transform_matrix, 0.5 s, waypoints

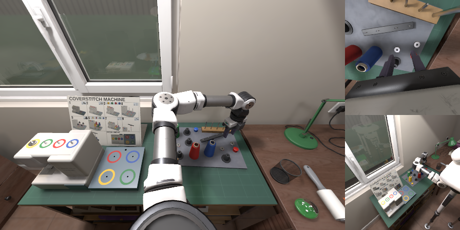R 701 -314 117, -1 1 -100, 42 -91 -1, 44. Base. Head 0 42. Camera 254 0 659, 74 0 -67, 0 -100 0
matrix: 0.905 0.425 -0.009 0.701 0.425 -0.905 0.007 -0.314 -0.005 -0.011 -1.000 0.117; gripper: 0.044
base: 0.000 0.000 0.000
head: 0.001 0.732

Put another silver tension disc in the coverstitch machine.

matrix: 0.910 0.414 -0.009 0.710 0.414 -0.910 -0.002 -0.370 -0.009 -0.002 -1.000 0.060
